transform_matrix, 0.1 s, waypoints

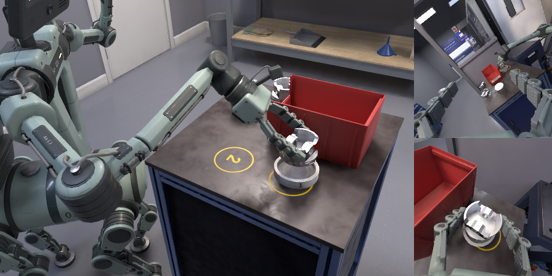R 665 -385 90, 67 -37 -64, -48 -88 0, 79. L 407 159 345, 55 -83 -7, -78 -48 -39, 116. Camera 396 -961 561, 10 80 -59, 98 -17 -7
right matrix: 0.567 -0.479 0.671 0.665 -0.307 -0.878 -0.368 -0.385 0.765 0.003 -0.644 0.090; gripper: 0.079
left matrix: -0.294 -0.781 0.551 0.407 -0.272 -0.485 -0.831 0.159 0.916 -0.394 -0.070 0.345; gripper: 0.116

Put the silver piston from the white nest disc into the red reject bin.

right matrix: 0.565 -0.470 0.678 0.668 -0.306 -0.883 -0.357 -0.383 0.766 -0.005 -0.642 0.118; gripper: 0.069
left matrix: -0.293 -0.781 0.551 0.407 -0.272 -0.484 -0.832 0.159 0.917 -0.394 -0.070 0.344
